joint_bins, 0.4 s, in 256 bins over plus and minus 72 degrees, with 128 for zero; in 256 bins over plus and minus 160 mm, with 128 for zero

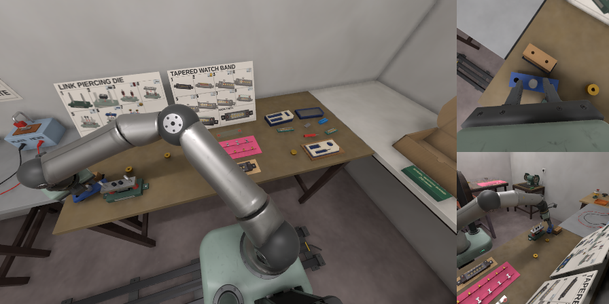R joints -29 55 63 82 -74 60 -115, 372 602 55, 33 29 -90, 65 -76 0, 42. Torso joints 380. Base. Camera 6 133 585, 60 -14 -79, -23 -97 0

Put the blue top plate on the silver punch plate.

127 129 126 128 127 126 129 97 128 128 128 128
